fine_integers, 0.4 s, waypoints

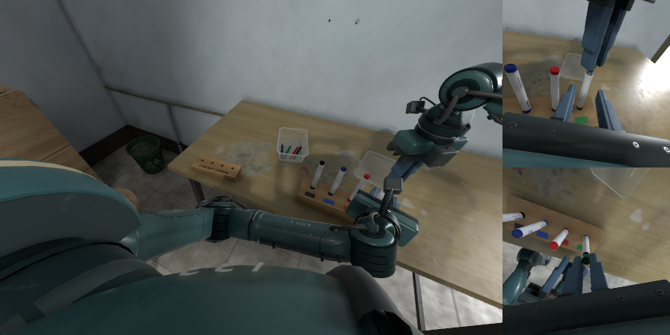R 513 -141 169, 0 0 -100, 55 -83 0, 12. L 474 -130 128, 91 -24 -34, -25 -97 -1, 32. Base. Camera 101 36 495, 62 31 -72, 45 -89 0
51274,-14087,16853,30047,9098,-33,1217,47370,-13030,12845,24420,-3222,17143,3196,0,0,0

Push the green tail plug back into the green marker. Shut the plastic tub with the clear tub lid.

51298,-14087,15719,30042,9102,-39,1,47373,-13038,12842,24421,-3224,17141,3197,2,-7,1
